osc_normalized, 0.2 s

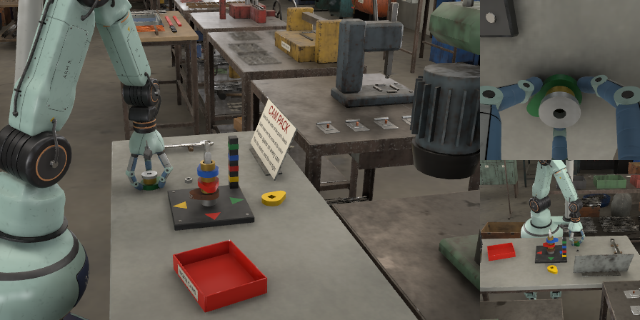R 204 236 15, 2 1 -100, -87 49 -1, 48, tips 0 -32 146, 28 16 146, -28 16 146. Base. Camera 186 -1155 640, 17 91 -38, 98 -19 0

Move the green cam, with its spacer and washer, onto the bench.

[0.000, 0.000, 0.000, 0.000, 0.000, 0.000, 0.24, 0.000, -0.025, 0.001, 0.032, 0.015, 0.000, -0.030, 0.013, 0.001, 0.000, 0.000, 0.000]
